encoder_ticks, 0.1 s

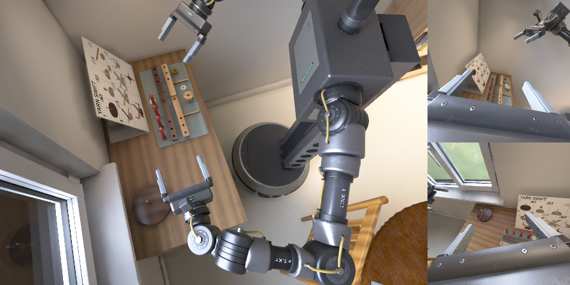R joints 115 22 -87 115 -56 -17 -39, 559 26 517, 58 58 -57, 71 -71 0, 110. L joints 30 78 -21 100 -32 48 -113, 522 391 448, 40 -91 -12, -92 -39 -4, 110. Torso joints 794. Base. Camera 434 588 1142, -1 -37 -93, -100 -3 2
3360,2300,1056,3353,1407,1857,1606,110,2394,2939,1811,3182,1686,2596,758,110,794,0,0,2048

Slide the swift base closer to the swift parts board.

3359,2300,1055,3350,1409,1858,1602,110,2401,2936,1807,3178,1680,2596,755,110,794,0,0,2048
